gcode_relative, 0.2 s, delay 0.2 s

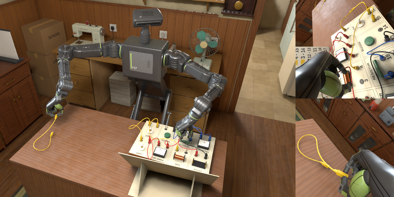R 544 -384 888, 4 12 -99, 35 -93 -10, 1, tips 17 35 106, 19 56 109, 7 45 63, -10 42 56, -22 42 52. L 493 392 923, 7 23 -97, -23 95 21, 12, tips 15 -28 124, 15 -66 125, 7 -44 74, -10 -41 66, -22 -39 59. Base. Camera 1436 488 1827, -77 -25 -58, -32 95 1

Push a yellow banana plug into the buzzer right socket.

T1 G91 G1 X-8.2 Y23.7 Z2.7 A3.5 B-0.2 C14.1 S0.0
T2 G91 G1 X-4.9 Y-53.6 Z3.8 A4.9 B-3.2 C-13.4 S11.5
